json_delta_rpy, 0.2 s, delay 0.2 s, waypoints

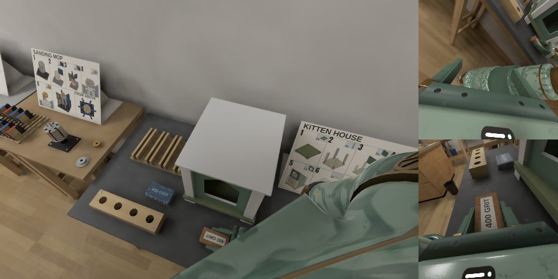R 237 -142 827, 71 59 -37, 64 -77 0, 51. L 110 351 887, 54 -57 -62, -41 -82 40, 110. Base. Head -30 51. Camera 80 -38 1618, 55 -31 -78, -50 -87 0

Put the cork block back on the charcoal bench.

{"right": {"position": {"x": -0.8, "y": 0.6, "z": -3.2}, "rotation": {"roll": 0.0, "pitch": 0.0, "yaw": -0.1}, "grip": 0.38}, "left": {"position": {"x": 0.2, "y": -0.3, "z": 0.5}}, "base": {"forward": -0.6, "left": 0.1, "turn_left": 0.0}}
